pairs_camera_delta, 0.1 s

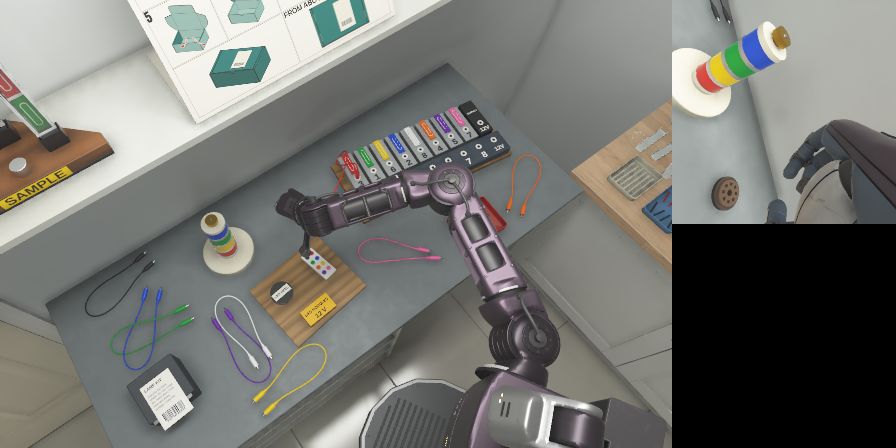R -94 -25 1173, 18 9 98, -89 -41 20, 11, tips 14 23 90, 14 57 91, 5 36 62, -8 34 55, -18 33 50. Base. Camera 1261, -2 -42 -91

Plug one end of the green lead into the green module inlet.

position x=-42 y=+43 z=-19 rotation rx=-10.9 ry=-1.8 rz=+12.6 grip=+1 thumb thumb_x=+0 thumb_y=+0 thumb_z=+0 index index_x=+0 index_y=+0 index_z=+0 middle middle_x=+0 middle_y=+0 middle_z=+0 ring ring_x=+0 ring_y=+0 ring_z=-1 little little_x=+0 little_y=-1 little_z=-1 | base forward=+0 left=+0 turn_left=+0.0
